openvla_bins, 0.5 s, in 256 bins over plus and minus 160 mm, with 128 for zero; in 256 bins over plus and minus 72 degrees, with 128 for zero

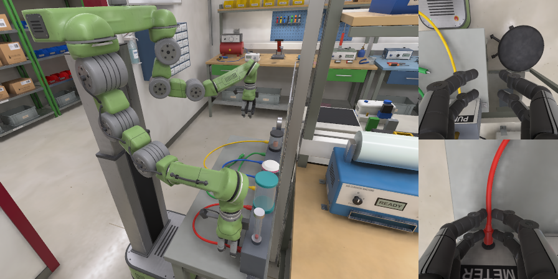R 64 329 676, 5 85 52, 29 -51 81, 3, tips 19 -7 147, 18 12 147, -18 12 145, -18 -12 145. L 223 -147 1244, 5 85 52, 41 -49 77, 31, tips 19 24 147, 18 -23 147, -18 -23 147, -18 24 147. Base. Camera 681, -5 -85 -52

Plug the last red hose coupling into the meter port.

136 128 125 128 128 128 0 128 128 128 128 128 128 128 128 128 128 128 128 127 128 128 128 128 128 62 128 128 128 128 128 128 128 128 128 128 128 128 128 128 128
